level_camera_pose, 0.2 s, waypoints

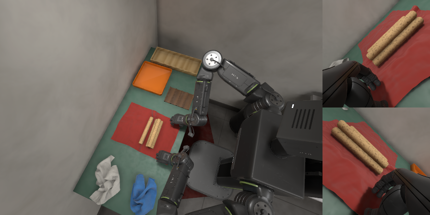R 90 954 288, 0 100 0, -93 0 36, 29, tips 13 19 104, 18 61 105, 3 61 105, -11 61 102, -23 63 92. L 15 953 102, -1 100 -1, 93 0 -36, 29, tips 13 -19 104, 18 -60 105, 3 -60 105, -10 -60 102, -23 -63 92. Base. Camera 1783, 0 92 39, 100 1 0
R523738322500600500407500536029t500500500i500500500m500500500r500500500l500500500 L504738276499600499593500464029t500500500i500500500m500500500r500500500l500500500 B500500500

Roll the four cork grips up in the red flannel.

R522739322500600500407500536029m500501500 L504739275499600499593500464029i500500499m500500499l500499500
